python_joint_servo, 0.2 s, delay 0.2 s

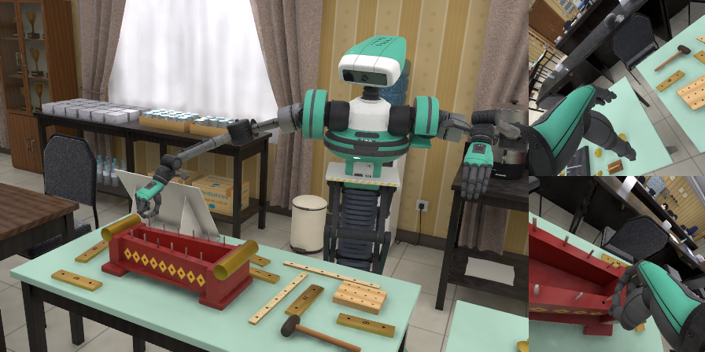R joints -13 71 14 61 77 -37 -3, 392 -744 172, 7 -4 -100, 86 -51 8, 0, tips 18 36 106, 19 53 107, 7 44 65, -10 42 58, -22 41 53. L joints 43 82 -22 123 80 -75 24, 437 300 414, -1 0 -100, -97 24 1, 96, tips 15 12 123, 21 -106 124, 4 -106 125, -13 -107 122, -28 -104 102. Torso joints 324. Base. Camera 1902 -36 867, -94 -18 -30, -20 98 4
right.servo_j([-0.234, 1.235, 0.242, 1.065, 1.344, -0.641, -0.051])
right.gripper.move(0.000)
right.move_thumb(0.018, 0.036, 0.106)
right.move_index(0.019, 0.053, 0.107)
right.move_middle(0.007, 0.044, 0.065)
right.move_ring(-0.010, 0.042, 0.058)
right.move_little(-0.022, 0.041, 0.053)
left.servo_j([0.748, 1.436, -0.388, 2.155, 1.401, -1.301, 0.414])
left.gripper.move(0.096)
left.move_thumb(0.015, 0.012, 0.123)
left.move_index(0.021, -0.106, 0.124)
left.move_middle(0.004, -0.106, 0.125)
left.move_ring(-0.013, -0.107, 0.122)
left.move_little(-0.028, -0.104, 0.102)
torso.move(0.324)
base.move(0.000, 0.000, 0.000)

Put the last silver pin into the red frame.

right.servo_j([-0.272, 1.216, 0.271, 1.079, 1.337, -0.619, -0.052])
right.move_thumb(0.018, 0.040, 0.104)
right.move_index(0.020, 0.049, 0.105)
right.move_ring(-0.010, 0.043, 0.057)
right.move_little(-0.021, 0.041, 0.053)
